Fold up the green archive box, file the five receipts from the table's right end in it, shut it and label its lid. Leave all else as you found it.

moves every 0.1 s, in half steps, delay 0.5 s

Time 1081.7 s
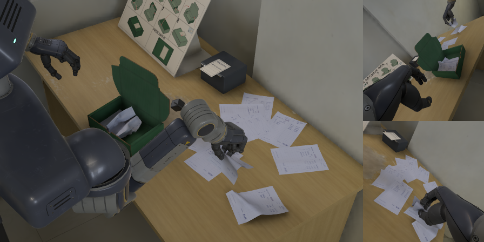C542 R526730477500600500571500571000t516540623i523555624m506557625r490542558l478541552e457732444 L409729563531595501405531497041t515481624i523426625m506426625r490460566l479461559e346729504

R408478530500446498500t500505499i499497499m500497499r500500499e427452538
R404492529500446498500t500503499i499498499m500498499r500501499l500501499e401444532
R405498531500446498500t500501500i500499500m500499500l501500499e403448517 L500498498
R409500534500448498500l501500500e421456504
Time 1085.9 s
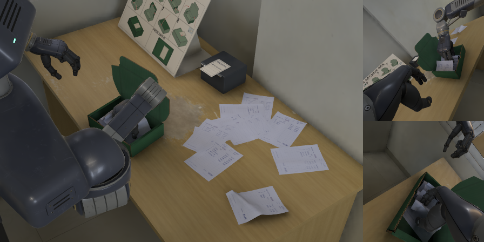C542 R458755525506600504427501568040t515520624i523574625m507574625r490540566l479539559e433722449 L409729563531595501405531497041t515481624i523426625m506426625r490460566l479461559e346729504

R548428423500522502500e499494504
R565466425499542502500e501508494
R574488429499554502500e502514489
R575496433499556502500e504514489
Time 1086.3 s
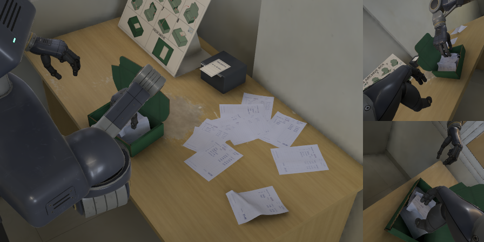C542 R459739521506600505427501568044t515518624i523576625m507576625r490540566l479539559e431717452 L409729563531595501405531497041t515481624i523426625m506426625r490460566l479461559e346729504

R577498435499556502500e506512492
R580500438500558502500e510510498
R581500442500558502500e513508501
R584502445500556502500e518504506
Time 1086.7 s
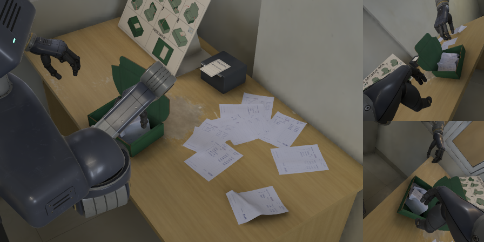C542 R472729506506600504448500586044t515518624i523576625m507576625r490540566l479539559e431717452 L409729563531595501405531497041t515481624i523426625m506426625r490460566l479461559e347729504

R584502447500556502500e521500509
R585502449499556502500e524498513
R585502449500556500500e526496512
R585502449500556500500e526496514
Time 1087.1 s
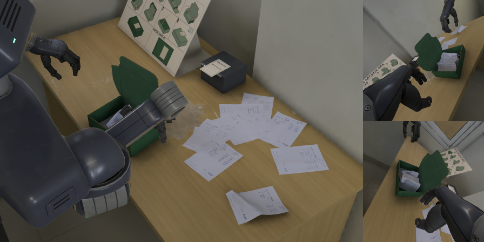C542 R489729492504600502489499599044t515518624i523576625m507576625r490540566l479539559e433720451 L409729563531595501405531497041t515481624i523426625m506426625r490460566l479461559e346729504

R584506447500558502500e528496514
R582512448500556502500e527496512
R580518448500556500500e525498509
R578526447500556500500e524502505
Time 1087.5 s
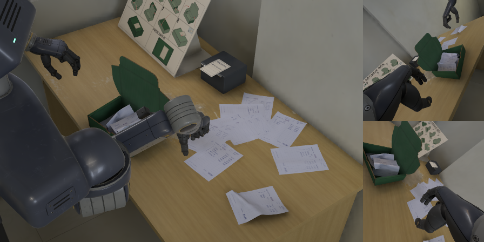C542 R508729482503600501532498595044t515518624i523576625m507576625r490540566l479539559e438719454 L409729563531595501405531497041t515481624i523426625m506426625r490460566l479461559e346729504

R576532447500556502500e523504503
R570536449500554502500e523502503
R556534458500544500500e515502501
R538526470500532500500
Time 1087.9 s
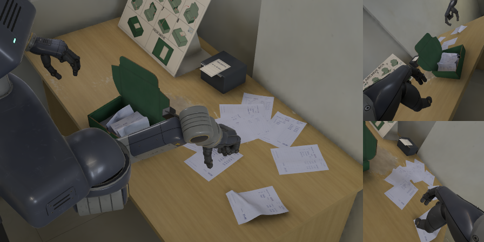C542 R529733469501600500573499568044t515518624i523576625m507576625r490540566l479539559e445718457 L409729563531595501405531497041t515481624i523426625m506426625r490460566l479461559e346729504

R519514483500516500500
R504504493500504498500
hold
hold
